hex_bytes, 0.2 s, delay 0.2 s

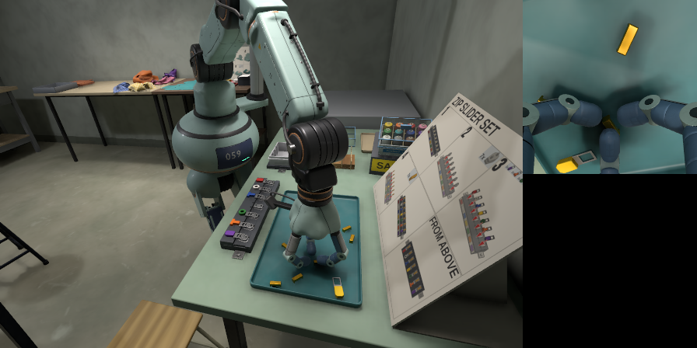R 71 422 399, -1 100 0, 87 1 50, 16, tips 0 -16 133, 14 8 133, -14 8 132. Base. Camera 433, -4 48 88, 100 8 0

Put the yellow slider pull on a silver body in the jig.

8807E9804800800800E2C800800800800800800800800800800800800
